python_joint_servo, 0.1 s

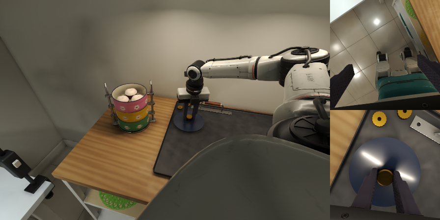R joints 72 88 -90 87 86 -68 48, 379 -597 34, 7 -7 -100, -74 -68 0, 31. L joints 139 21 -89 87 -44 109 -105, 333 68 469, 0 0 -100, 0 -100 0, 128. Torso joints 390. Base. Head -53 39. Camera 122 -68 550, 47 -62 -63, -79 -61 0
right.servo_j([1.256, 1.542, -1.576, 1.518, 1.502, -1.185, 0.830])
right.gripper.move(0.031)
left.servo_j([2.421, 0.369, -1.547, 1.521, -0.761, 1.897, -1.839])
left.gripper.move(0.128)
torso.move(0.390)
base.move(0.000, 0.000, 0.000)
head.move(-0.918, 0.684)

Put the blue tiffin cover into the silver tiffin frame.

right.servo_j([1.295, 1.558, -1.524, 1.541, 1.498, -1.275, 0.831])
right.gripper.move(0.000)
left.servo_j([2.421, 0.370, -1.547, 1.523, -0.761, 1.897, -1.838])
